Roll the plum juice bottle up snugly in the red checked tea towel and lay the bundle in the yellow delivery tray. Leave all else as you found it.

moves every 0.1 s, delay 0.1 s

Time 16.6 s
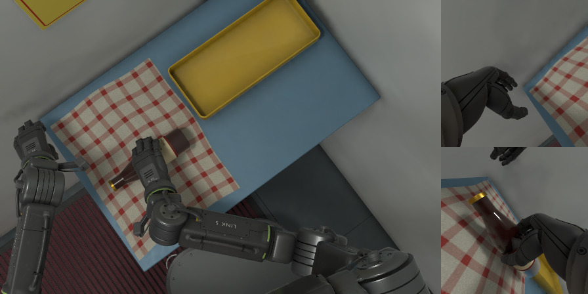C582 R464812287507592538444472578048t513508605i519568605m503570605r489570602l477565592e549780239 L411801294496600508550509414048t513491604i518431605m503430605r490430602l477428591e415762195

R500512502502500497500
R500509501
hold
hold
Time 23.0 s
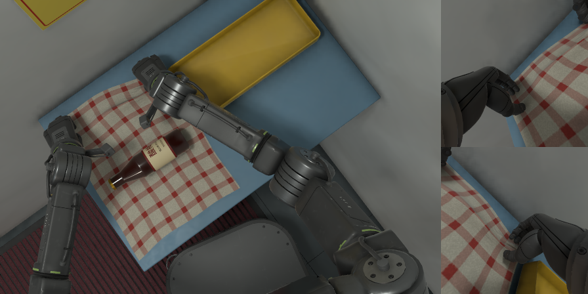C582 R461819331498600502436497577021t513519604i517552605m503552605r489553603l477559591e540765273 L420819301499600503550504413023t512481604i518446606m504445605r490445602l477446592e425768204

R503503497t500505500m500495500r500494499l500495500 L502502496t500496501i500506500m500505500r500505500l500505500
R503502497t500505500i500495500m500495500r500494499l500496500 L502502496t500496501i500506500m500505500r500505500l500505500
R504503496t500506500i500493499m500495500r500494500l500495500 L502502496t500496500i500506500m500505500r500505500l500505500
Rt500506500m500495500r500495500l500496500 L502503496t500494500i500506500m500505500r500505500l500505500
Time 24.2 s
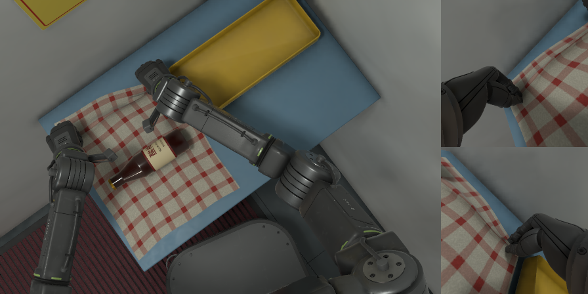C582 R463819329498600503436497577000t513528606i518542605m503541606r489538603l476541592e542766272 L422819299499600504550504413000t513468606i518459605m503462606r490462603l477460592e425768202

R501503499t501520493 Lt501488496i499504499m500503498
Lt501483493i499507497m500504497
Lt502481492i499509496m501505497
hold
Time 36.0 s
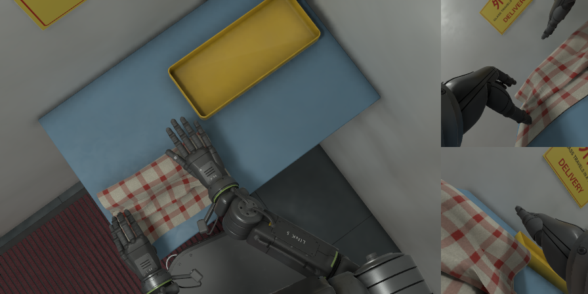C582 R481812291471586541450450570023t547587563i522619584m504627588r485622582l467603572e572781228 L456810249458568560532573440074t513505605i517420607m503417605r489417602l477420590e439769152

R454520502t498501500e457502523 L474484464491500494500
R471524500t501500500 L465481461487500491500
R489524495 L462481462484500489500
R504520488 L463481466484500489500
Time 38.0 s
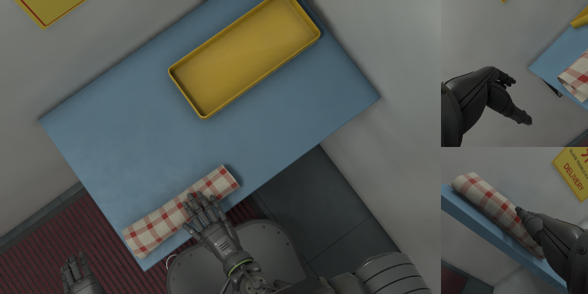C582 R495821250474589537449455573026t547587563i522622580m503630585r485623581l466602571e589772203 L436800227474589538543546422075t513505605i517419607m503417605r489417602l477418589e412738143

Ri501501497m501502496r500498502
Ri501501497m501501496
Ri501501496l500501499
Rt504497500i501500497m500499498r500497503l500499500
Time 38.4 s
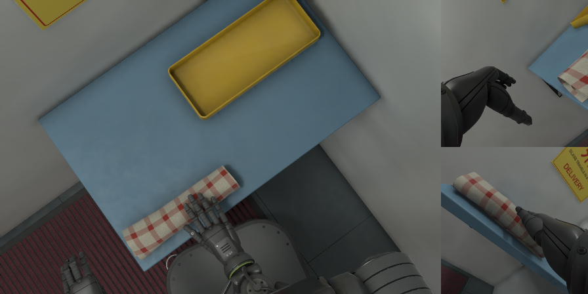C582 R495821250475590537449455573027t546587563i522623579m504631583r485623580l466603572e589772203 L436800227474589538543546422075t513505605i517419607m503417605r489417602l477418589e412738143

R501502501t503494502
Rt512490504
Rt517486503l500501499 Li500497499
Rt520484502
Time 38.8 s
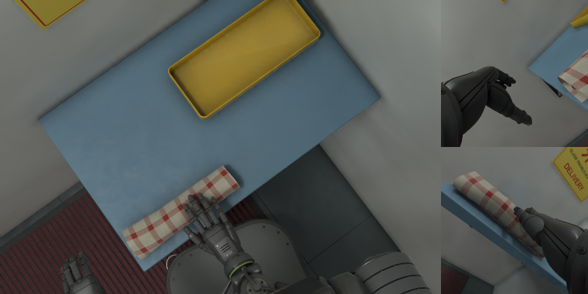C582 R495821250475590536449456573033t553580566i523622576m504630581r485623579l466602572e589772203 L436800227474589538543546422075t513505605i517418606m503417605r489417602l477418589e412738143

Rt517484501
Rt516483499
Rt515483498
Rt512480501
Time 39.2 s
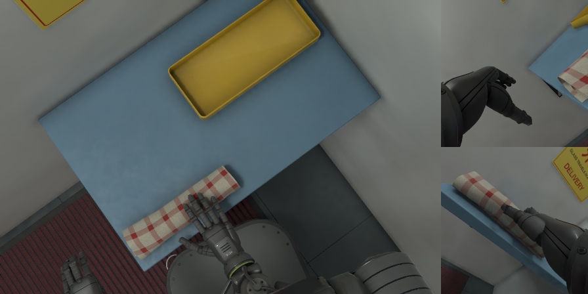C582 R495821250475590536449456573052t574562567i523622576m504630581r485623579l466604571e589772203 L436800227474589538543546422075t513505605i517419607m503417605r489417602l477418589e412738143

Rt508476505
Rt502474509
Rt499473510
Rt497473508
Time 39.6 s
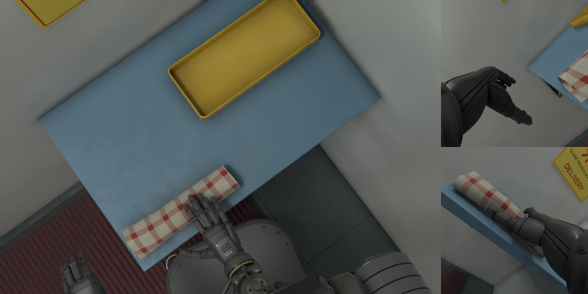C582 R495821250475590536449456573075t584538571i523622576m504630581r486623579l466604571e589772203 L436800227474589538543546422075t513505605i517419607m503417605r489417602l477418589e412738143

Rt496475505
Rt495482504
R500499501498500499500t495490504
R498492503496500498500t495495504
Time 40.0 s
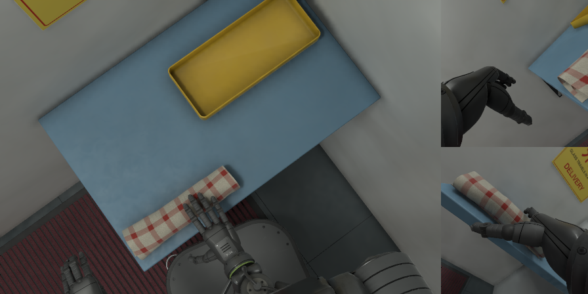C582 R495821250475590536448456573080t579507580i523622576m504630581r486623579l466604571e589772203 L436800227474589538543546422075t513505605i517418606m503417605r489417602l477418589e412738143

R491486510492500495500
R480483520488501492500t497499502
R473486526486500490500t497499502
R471492526485500491500t497500502e462519527
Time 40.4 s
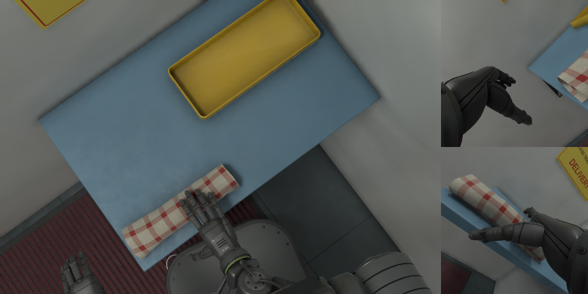C582 R492817253481594529447465577080t574504584i523622576m504630581r485620583l466604571e583775204 L436800227474589538543546422075t513505605i517418606m503417605r489417602l477418589e412738143

R476498520488499493500t498499502e470516531
R484501513492499495500t498499502e481512528
R493502507t498499502e491507519
R498502503498500499500t497500502 L502501500
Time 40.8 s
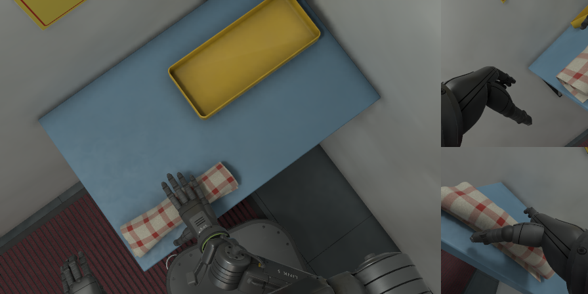C582 R484816259489598517444480580080t571502586i523622576m504630581r485620583l466604571e575779213 L436800227474589538543546422075t513505605i517418606m503417605r489417602l477418589e412738143

Rt497500502
Rt497500502
Rt496499502
Rt481495509 Li500498499
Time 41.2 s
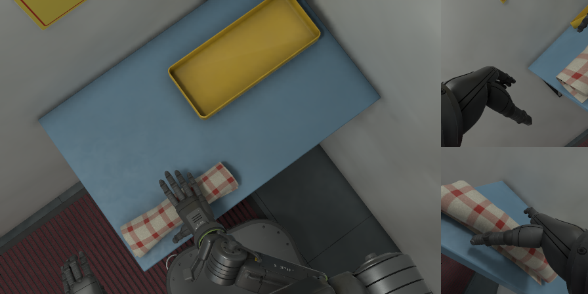C582 R484816259489598516444481581080t568502589i523622576m504630581r485620583l466603571e575779214 L436800227474589538543546422075t513505605i517418606m503417605r489417602l477418589e412738143

Rt476493511
Rt475493510 Li500499499
Rt475497507
R501502501t476500505
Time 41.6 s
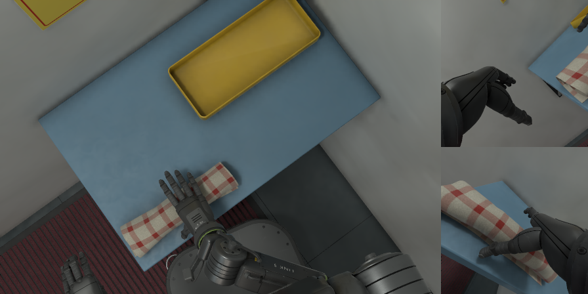C582 R484816259489598516444481581080t543495601i523622576m504630581r485620583l467604571e575779214 L436800227474589538543546422074t513505605i517420607m503417605r489417602l477418589e412738143

Rt476502503
Rt481502501
Rt488502500
hold
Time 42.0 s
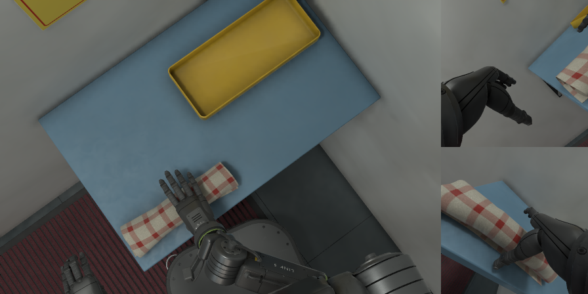C582 R484816260489598516444481581080t515496605i523622576m504630581r485620583l467604571e575779214 L436800227474589538543546422074t513505605i517420607m503417605r489417602l477418589e412738143

Rt498500500
Rt501497500
Ri499496506m500498503r500500501
Rt500496499i497490513m500490510r500496505l501499502
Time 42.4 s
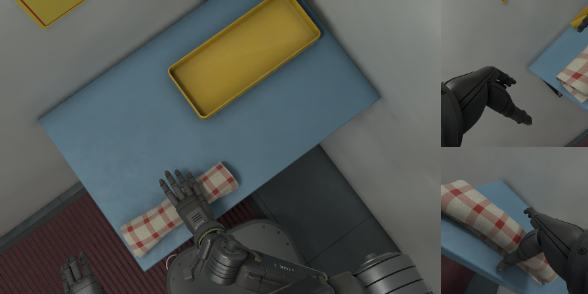C582 R484816260489598516444481581080t513495605i523622577m504630581r485621583l467604571e575779214 L436800227474589538543546422074t513505605i517420607m503417605r489417602l477418589e412738143

Rt499496499i495477523m500476519r502486512l503495506
Rt499495499i495470523m499465520r503481514l507489511
Rt500496499i497480514m499475513r504477513l508488511
Rm500485505r502487507
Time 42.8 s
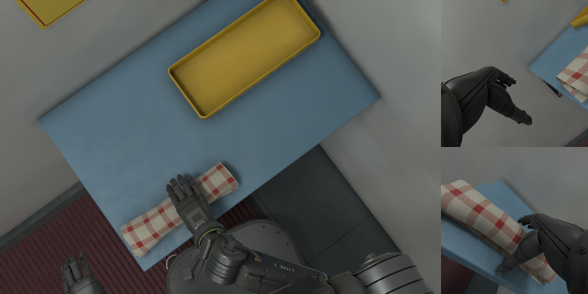C582 R484816260489598516444481581080t512490603i518595602m503598603r488602597l473595581e575779214 L436800227474589538543546422074t513505605i517420607m503417605r489417602l477418589e412738143

Ri500494502m500491502r501489505
Ri500496502r500494502l502498502
Rt500504501i500494502m500493501r500492502l501495503
Rt500509502i500491502m500491501r500489501l501491505
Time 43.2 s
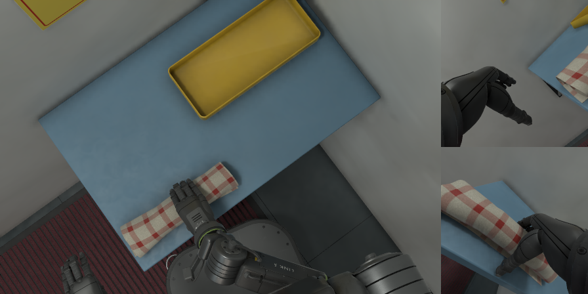C582 R484816260489598516444481581080t513489603i518590604m503590605r489591602l476591584e575779214 L436800227474589538543546422074t513505605i517420607m503417605r489417602l477418589e412738143

Rt500514501i500486501m500487500r500487500l501490505
Rt500513500i500486500m500487500r500489500l500490504
Rt500510500i500489500m500488500r500489500l500488502
Rt500510499i500487500m500488500r500488500l500488501
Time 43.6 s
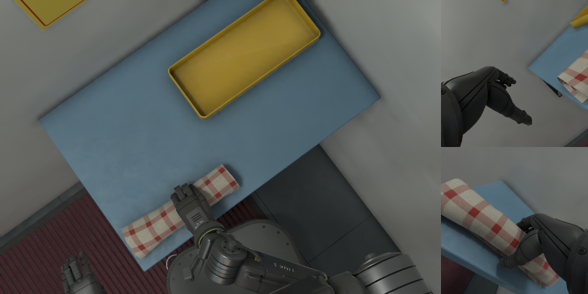C582 R484816260489598516444481581057t513505605i518575605m503575605r489576602l477574592e575779214 L436800227474589538543546422074t513505605i517420607m503417605r489417602l477418589e412738143

R501502499t500512500i500487500m500488500r500488500l500490500
Rt500507500i500497500m500499500r500495500l500499500
Rt500525497i500490499m500496499r500497500l500501500
Rt502540491i500482497m500492498
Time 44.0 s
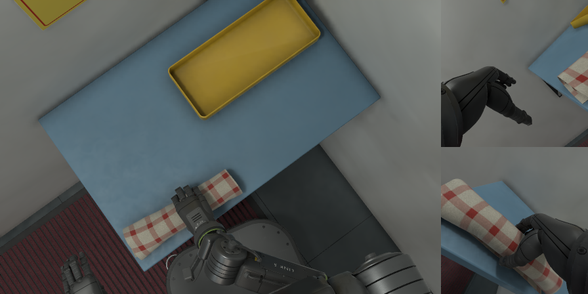C582 R484816260489598516444481581054t514504605i518571605m503571605r489570603l477569592e575779214 L436800227474589538543546422074t513505605i517419607m503417605r489417602l477418589e412738143

Rt502544488i499478497m500489498r501495499l500499500
Rt502543487l500498500
Ri500477496 Li500498499
Rt502543487i500475496m501487498l500497500 Li500498499
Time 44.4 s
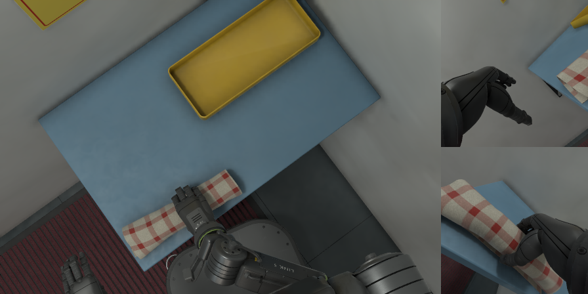C582 R484816260489598516444481581052t515507605i517572605m503572605r489571602l477570592e575779214 L436800227474589538543546422074t513505605i517419607m503417605r489417602l477418589e412738143

Rt502543486m501486498l500496500
Rt502544486m501485498
Ri500474495l500496500
hold
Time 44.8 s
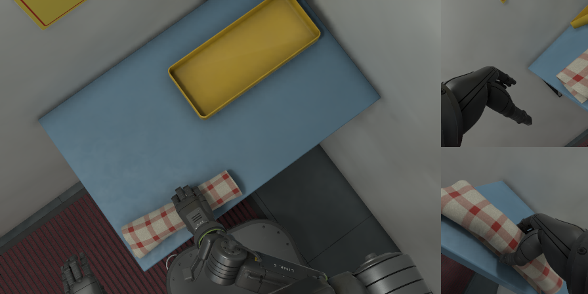C582 R484816260489598516444481581052t516507605i517572605m503572605r489571602l476569591e575779214 L436800227474589538543546422074t513505605i517421607m503417605r489417602l477418589e412738143

Rt501544485
R500497500501500501500l501496501
R500488501502500502500
R500474502505500504500
